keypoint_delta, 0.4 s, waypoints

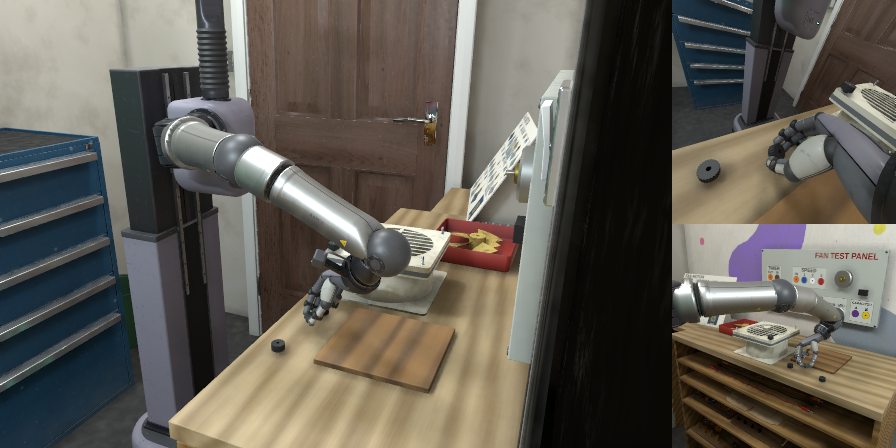R -38 431 776, -50 86 -8, -15 1 99, 16, tips 12 26 104, 20 54 104, 5 54 105, -9 35 49. Base. Camera 463, 0 33 94, 100 0 0

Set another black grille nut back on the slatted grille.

R500488500498500514503500484t500507498i499497499m500496499r500501498 B500500500
